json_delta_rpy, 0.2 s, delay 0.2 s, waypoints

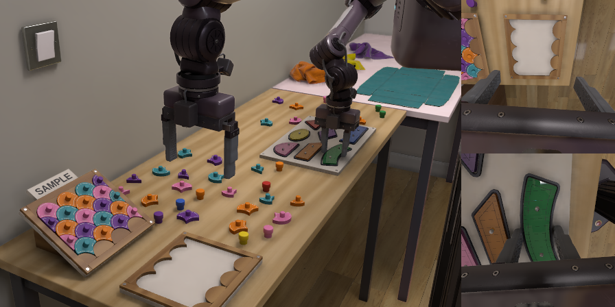R 238 -191 27, 0 0 -100, -96 30 1, 46. L 463 409 236, 0 0 -100, -93 36 0, 110. Base. Camera 251 1197 609, 18 -90 -40, -98 -20 1

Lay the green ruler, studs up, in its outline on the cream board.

{"right": {"position": {"x": 2.4, "y": 0.4, "z": 11.6}, "rotation": {"roll": -0.4, "pitch": -0.2, "yaw": -0.1}}, "left": {"position": {"x": 0.4, "y": 0.3, "z": -0.4}, "rotation": {"roll": -0.2, "pitch": 0.2, "yaw": 0.0}}, "base": {"forward": -0.5, "left": -0.8, "turn_left": 0.0}}
